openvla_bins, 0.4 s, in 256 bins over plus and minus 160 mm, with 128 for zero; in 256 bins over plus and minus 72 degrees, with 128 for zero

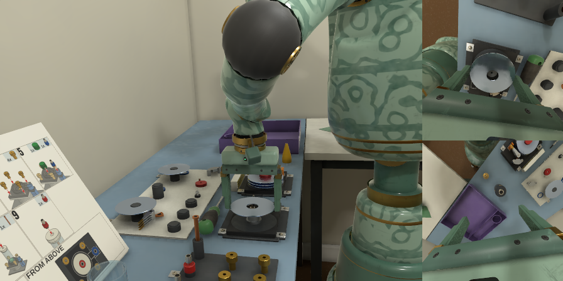R 159 -232 1168, 6 97 23, -75 20 -63, 110. L 87 133 773, 7 96 25, -96 0 26, 94. Base. Camera 380, -7 -96 -25

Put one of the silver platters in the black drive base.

128 128 128 128 128 128 255 129 131 128 128 128 128 197 128 128 128
